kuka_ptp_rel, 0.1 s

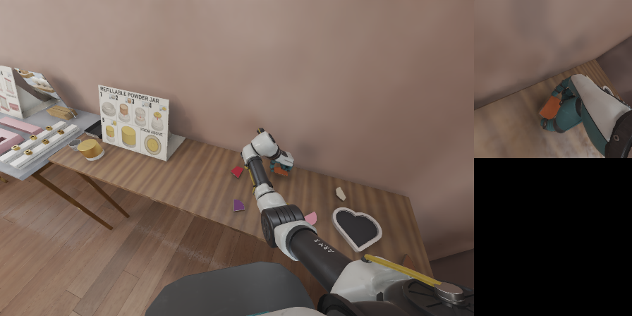R joints 37 -4 53 -40 -89 91, 556 -304 36, 0 0 -100, 3 -100 0, 36, tips 15 10 125, 15 80 125, 7 43 70, -10 40 62, -21 40 56. Torso joints 391. Base. Camera 78 -16 691, 66 -11 -75, -17 -99 0

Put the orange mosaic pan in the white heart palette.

PTP_REL {A1 -3.51, A2 0.90, A3 7.18, A4 1.80, A5 1.49, A6 -8.22}
GRIP(21.2)
